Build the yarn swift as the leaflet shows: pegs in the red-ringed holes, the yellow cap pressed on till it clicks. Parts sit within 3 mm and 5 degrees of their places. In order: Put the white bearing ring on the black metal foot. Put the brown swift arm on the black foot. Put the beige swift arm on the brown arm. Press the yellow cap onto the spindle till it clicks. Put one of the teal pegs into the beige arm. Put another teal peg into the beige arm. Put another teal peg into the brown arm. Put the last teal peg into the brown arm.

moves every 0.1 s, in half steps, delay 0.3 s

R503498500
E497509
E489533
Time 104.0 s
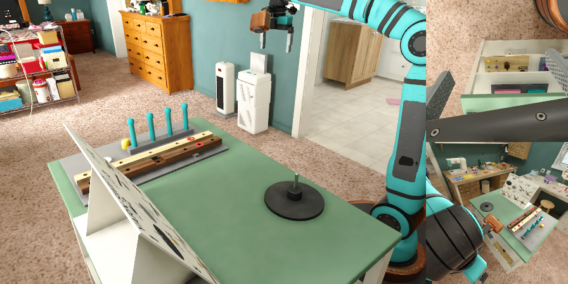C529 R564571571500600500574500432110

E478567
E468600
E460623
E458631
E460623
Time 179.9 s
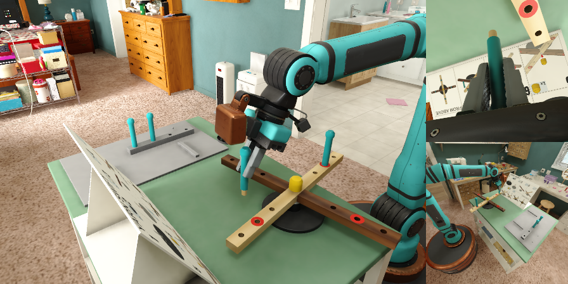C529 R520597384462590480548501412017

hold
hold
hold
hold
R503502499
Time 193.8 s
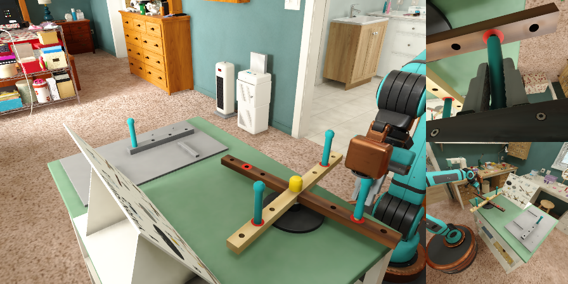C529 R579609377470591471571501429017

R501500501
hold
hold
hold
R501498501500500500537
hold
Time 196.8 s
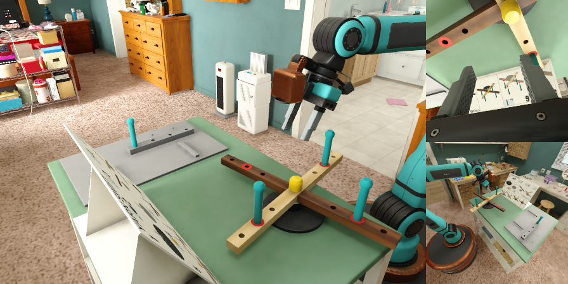C529 R545587417463591480547500412054

R381510576501520503497
R381510574501518503500
R380510575501518503500
R382510573501520503500
R381510576499520502500
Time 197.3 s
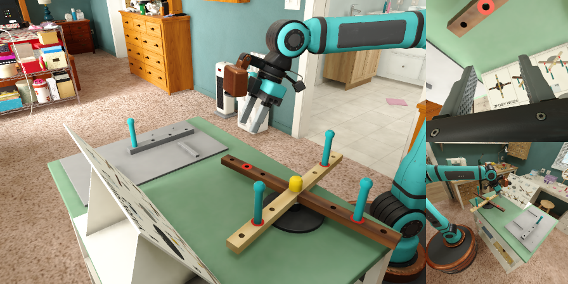C529 R521588431461591485535500406051

R381508574499520502500
R381510573501520502500
R382510572502520502500
R384510574502520502500
R383508573500518500500
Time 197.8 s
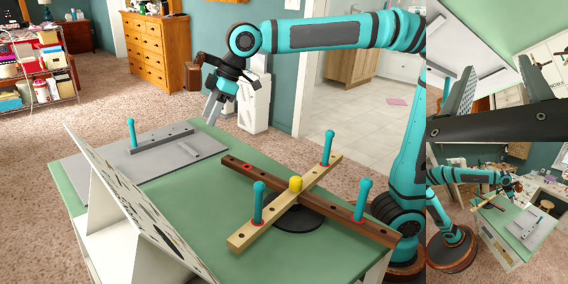C529 R494591448458590491521500402051

R384508574500518500500
R382508573500518502500
R384508574502520502500
R387510571502520502500
R393520569502518502500
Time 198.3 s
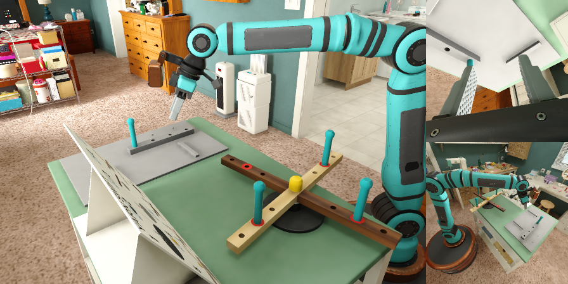C529 R468593464458591497507500400051

R405530560500516502500
R436538541500512502500
R465540522
R491528509
hold
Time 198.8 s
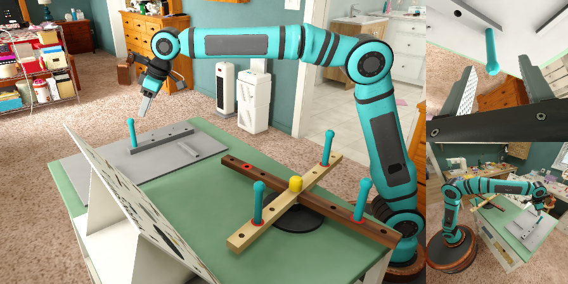C529 R441598480457590503492500400051

hold
hold
hold
hold
R504496500
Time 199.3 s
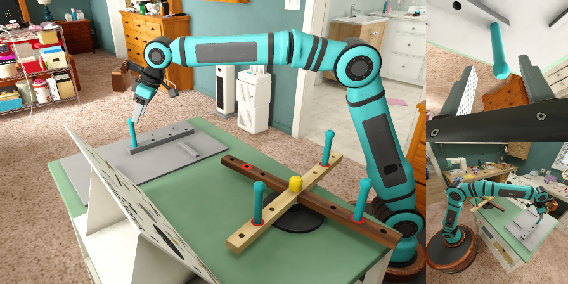C529 R438603482457590504490500401051

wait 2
R494516499
R486538499
R474564501
R472572503
R474564503
R480548502
R490524501
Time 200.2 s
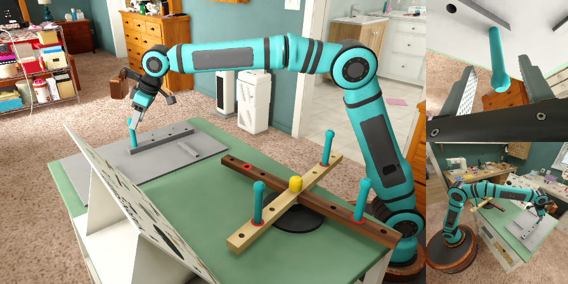C529 R435611482457590504490500401051

hold
hold
R504498500500500500460
R502498500500500500460
R502498500500500500460
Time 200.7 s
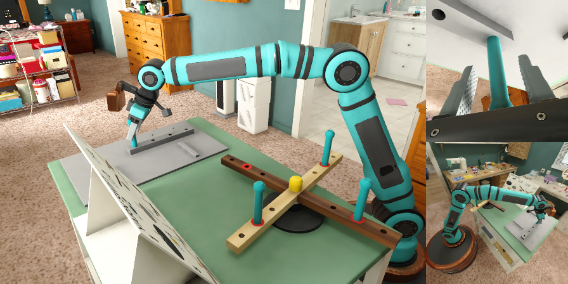C529 R431620483457590504490500401051

R502496502500500500473
hold
hold
hold
hold
R504478500
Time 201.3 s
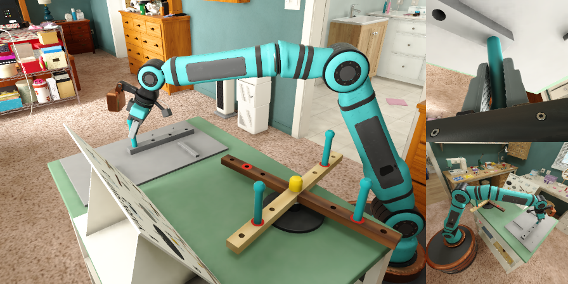C529 R431620483457590504490500401017

R504460500
R504442500
R510436495
R532440483500498502500
R563448466500494502500
R594460451500492502500
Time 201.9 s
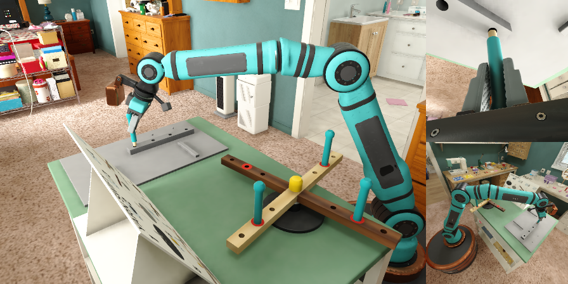C529 R431613483457590504490500401017

R611470440500490500500
R618480435500490498500
R620482433500488498500
R621484435500488498500
R622482433498488500500
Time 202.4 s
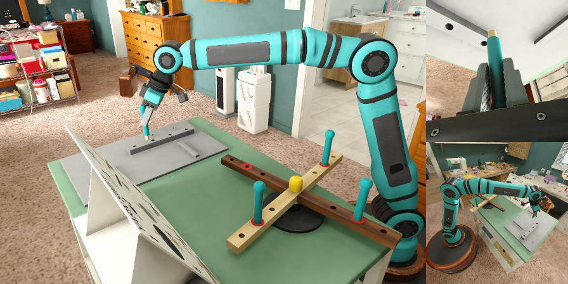C529 R448604473456590503495500400017

R622482433498488500500
R621482434498488500500
R620482434500488498500
R621484436500490498500
R623484434500490498500
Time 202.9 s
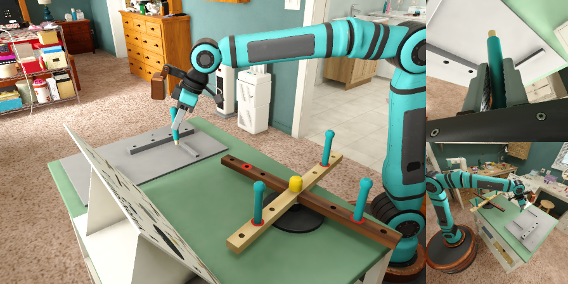C529 R477601457456590498505500400017

R622482434498490500500
R621482433498488500500
R620484435498488500500
R615494438500488498500
R606506443500490498500
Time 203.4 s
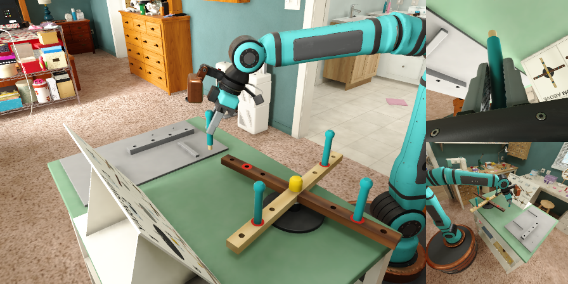C529 R503598442456590494513500401017

R576522458
R545532476498496500500
R518528491
hold
hold
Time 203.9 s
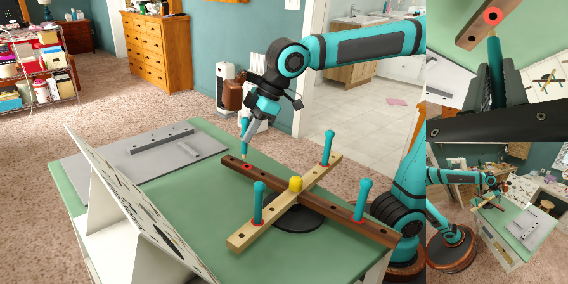C529 R522599432457590492519500402017

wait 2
R502502502500500498500
R501506504
R501510504
R502512502
R504512501
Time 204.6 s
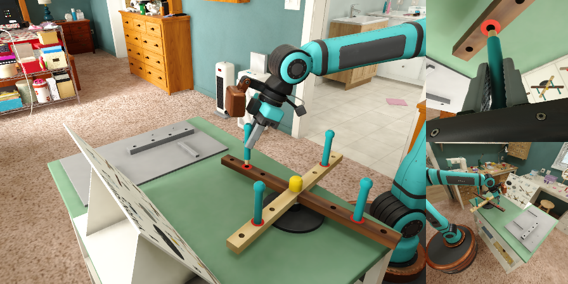C529 R523603431458590491520500402017

R504512501
R504512501
R502512500
R502510500
R502510500
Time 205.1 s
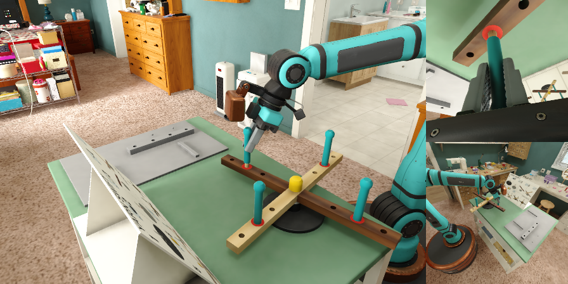C529 R524606431458590491520500402017

R502510500
R502508500
R502504500
hold
hold
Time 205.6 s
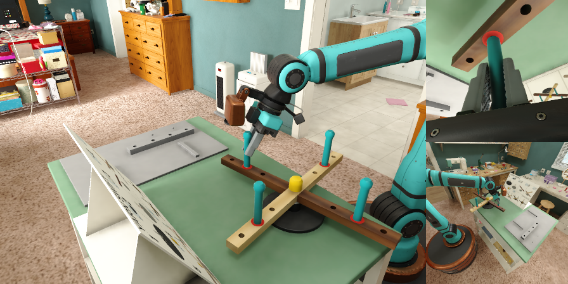C529 R523609431458590491520500402017

R502498500500500500537
hold
hold
hold
hold
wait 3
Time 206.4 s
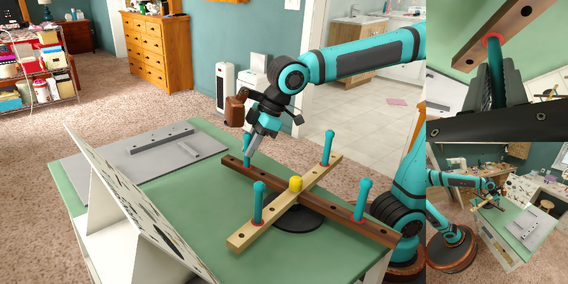C529 R523609431458590491520500402021

hold
R510486502
R524466505
R539436508
R551408510
R553390511
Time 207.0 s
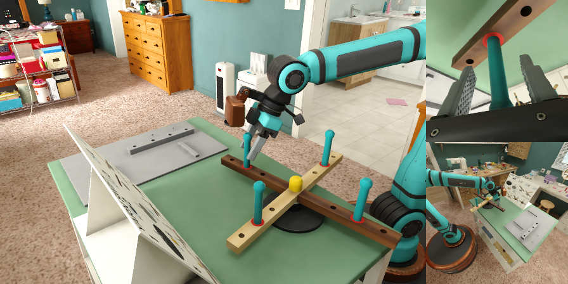C529 R525608432458591491520500402054

R551380510
R539392508
R529412506
R518446504
R508472502
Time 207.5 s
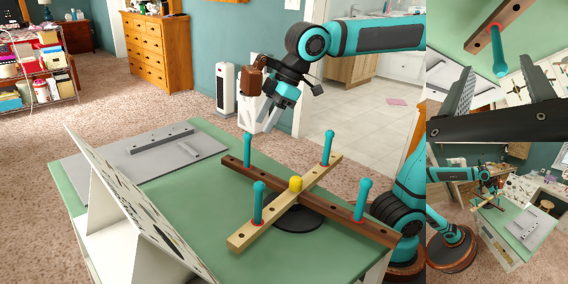C529 R535585434458590491520500402054

hold
hold
hold
hold
hold
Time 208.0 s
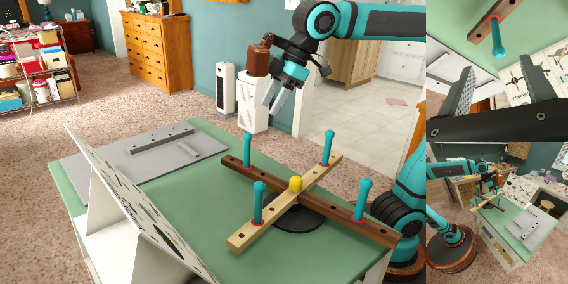C529 R537578434458590491520500402054

hold
R502500502
hold
hold
R502498502
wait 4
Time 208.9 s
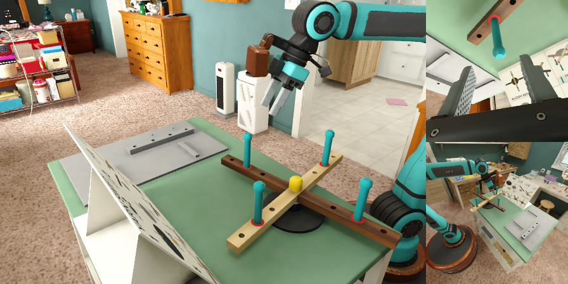C529 R537578434458590491520500402054

hold
hold
hold
hold
hold
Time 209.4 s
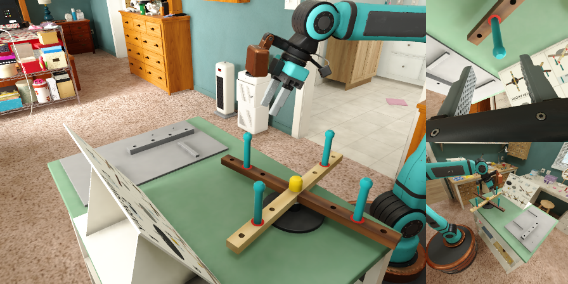C529 R537578434458590491520500402054

done
